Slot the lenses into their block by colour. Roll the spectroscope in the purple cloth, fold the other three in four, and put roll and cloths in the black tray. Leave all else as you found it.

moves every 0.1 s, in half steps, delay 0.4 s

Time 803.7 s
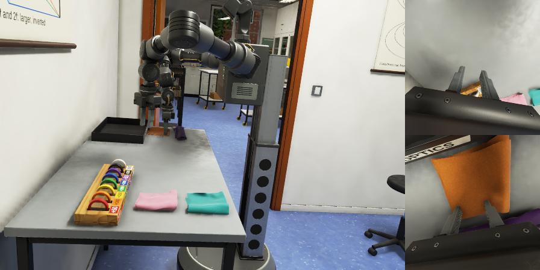C515 R457615696500600500493500600048e445509744 L449577570500600500580500440033e483483526

R497502532
R497502532
R499502532
R499502532
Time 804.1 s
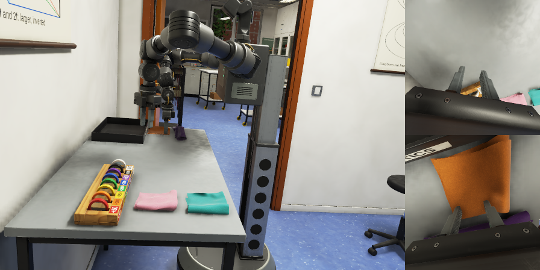C515 R457615702500600500493500600048e447509751 L449577570500600500580500440033e483483526

R497502532
R497502533
R497502532
R497502532
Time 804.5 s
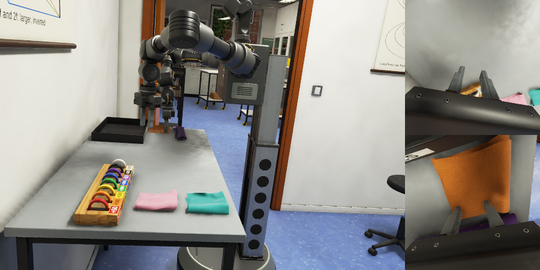C515 R457615709500600500493500600048e450509758 L449577570500600500580500440033e483483526

R497502533
R499502534
R499502532
R497502532
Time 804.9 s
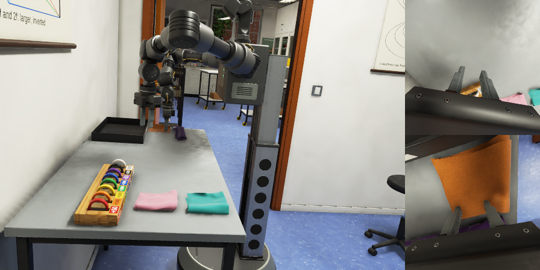C515 R456615715500600500493500600048e452508764 L449577570500600500580500440033e483483526

R498502525
R497502518
R498502510
hold
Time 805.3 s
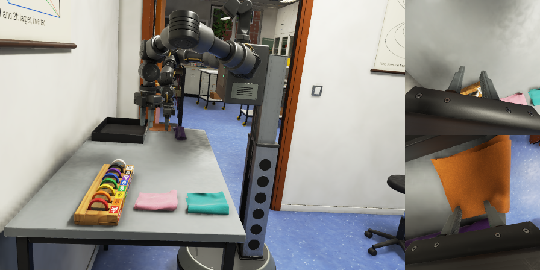C515 R456615722500600500493500600048e456508771 L449577570500600500580500440033e483483526

hold
hold
R498482504e506498511
R496464509500500500500e514492523
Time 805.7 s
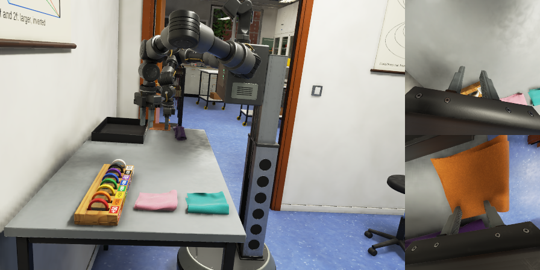C515 R456615726500600500493500600048e458508775 L449577570500600500580500440033e483483526

R494454515493500501500
R493454521485500500500
R491464527475500498500
R487476531469500496503
R483478534465500496500
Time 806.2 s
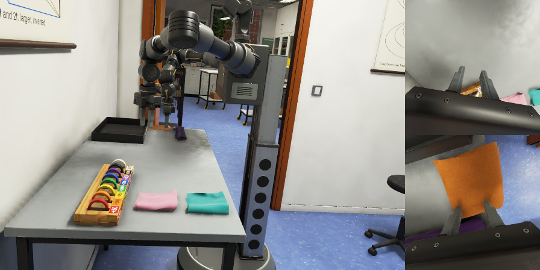C515 R455611727500600500493500600048e460507777 L449577570500600500580500440033e483483526

R484480532464500498500
R487484531464500498500
R487488529464500498500
R487498529464500498500
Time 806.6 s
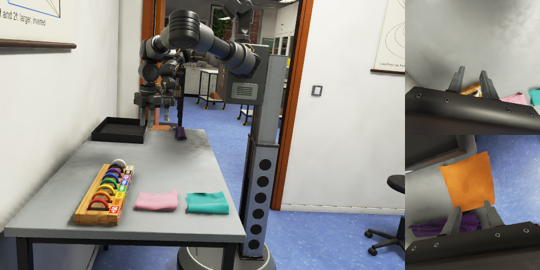C515 R453603732501599483493517598048e474504793 L449577570500600500580500440033e483483526

R487506529464500498500
R489512530464500498500
R490512528466500499500
R490512528467500497500
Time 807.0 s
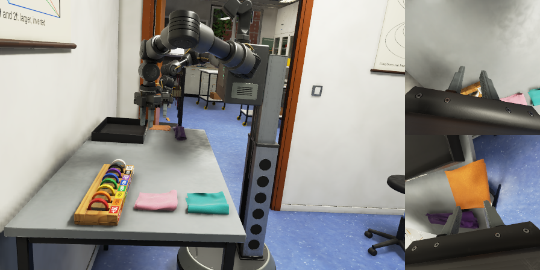C515 R450599739503591458494542590051e489507804 L449577570500600500580500440033e483483526

R490510528465500496500
R491512522464500498500
R491516516466502499503
R495520507464502498500
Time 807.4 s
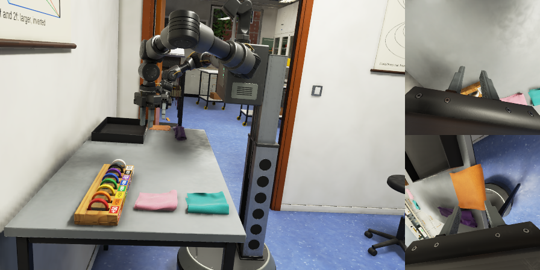C515 R448601746505576435494565576051e495511808 L449577571500600500580500440033e483483526

R496524498464500498500
R496526494464500498500
R496526494467500497500
R499526493467500497500
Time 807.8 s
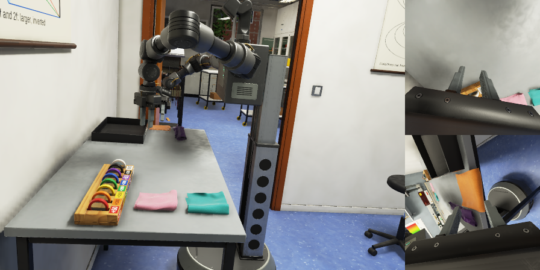C515 R445604751506556418496583556054e494518806 L449577570500600500580500440033e483483526

R498524490466500499500
R500520489470502498500
R501516487477502497500
R501508492487500499500
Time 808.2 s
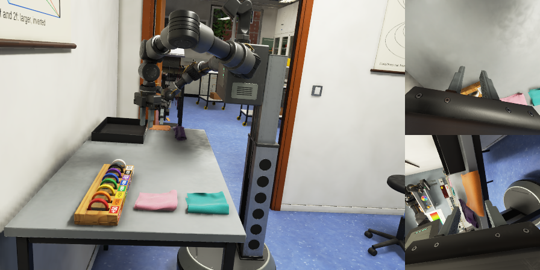C515 R444609750507533406498595533054e490533801 L449577570500600500580500440033e483483526

hold
R500500500
hold
hold
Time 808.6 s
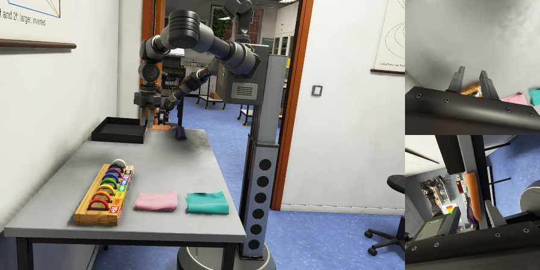C515 R444614748507511401499599511054e490548794 L449577571500600500580500440033e483483526

R501500494
R500500489
R500500489498500499500
R500500489
R501500487
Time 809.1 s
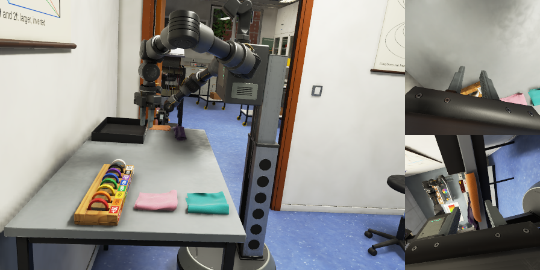C515 R444614748507509401499600509054e489550792 L449577571500600500580500440033e483483526

R500498489
R500498489
R500500489
R500500489500500500497
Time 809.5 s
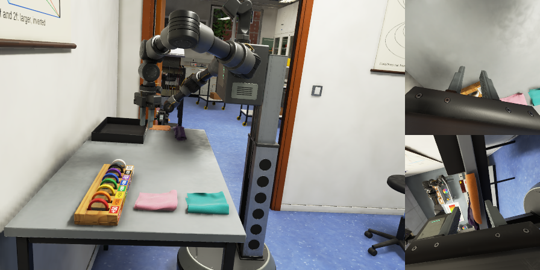C515 R444615746507509401499600509054e490550792 L449577570500600500580500440033e483483526

R501500487
R501500487
R500500489
R500500489
